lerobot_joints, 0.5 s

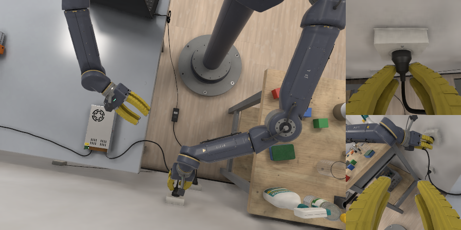R joints 92 28 -127 74 4 49 -91, 689 -36 211, 4 92 -38, 78 -27 -57, 48. L joints 72 24 -95 61 57 -63 -74, 856 258 69, 62 19 -76, 46 -88 15, 20. Camera 688 122 1122, -8 -7 -99, -59 81 0
{"right_j1.pos": 91.8, "right_j2.pos": 28.0, "right_j3.pos": -126.8, "right_j4.pos": 74.2, "right_j5.pos": 3.9, "right_j6.pos": 48.5, "right_j7.pos": -91.2, "right_grip.pos": 43, "left_j1.pos": 72.0, "left_j2.pos": 24.2, "left_j3.pos": -94.7, "left_j4.pos": 60.6, "left_j5.pos": 56.8, "left_j6.pos": -63.2, "left_j7.pos": -73.7, "left_grip.pos": 18}

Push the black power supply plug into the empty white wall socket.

{"right_j1.pos": 91.7, "right_j2.pos": 27.9, "right_j3.pos": -126.8, "right_j4.pos": 74.1, "right_j5.pos": 3.9, "right_j6.pos": 48.6, "right_j7.pos": -91.2, "right_grip.pos": 42, "left_j1.pos": 72.1, "left_j2.pos": 24.6, "left_j3.pos": -94.6, "left_j4.pos": 61.1, "left_j5.pos": 56.6, "left_j6.pos": -63.4, "left_j7.pos": -74.0, "left_grip.pos": 0}
